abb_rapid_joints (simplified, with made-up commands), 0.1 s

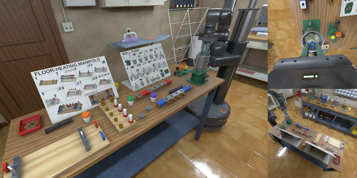R joints -44 30 88 0 62 22, 442 282 1026, 0 0 -100, 39 -92 0, 23. Torso joints 486. Base. Camera 1131 1086 1297, -16 -84 -52, -98 21 -4
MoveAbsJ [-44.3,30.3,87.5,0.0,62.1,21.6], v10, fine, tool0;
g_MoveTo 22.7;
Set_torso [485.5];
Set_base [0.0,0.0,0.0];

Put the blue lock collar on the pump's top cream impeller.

MoveAbsJ [-44.3,30.4,87.7,0.0,61.9,21.6], v10, fine, tool0;
g_MoveTo 0.3;
Set_base [0.1,-0.1,0.0];
